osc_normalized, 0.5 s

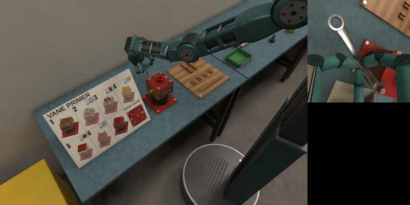R 608 -36 156, -22 -34 -91, -92 38 7, 12, tips 0 -13 135, 15 9 137, -11 7 135. Base. Camera 96 670 950, 34 -52 -78, -85 -53 -2

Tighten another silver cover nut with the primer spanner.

[-0.054, -0.021, 0.000, 0.002, -0.003, -0.171, 1.00, 0.000, 0.000, 0.000, 0.000, 0.000, 0.000, 0.000, 0.000, 0.000, 0.000, 0.000, 0.000]
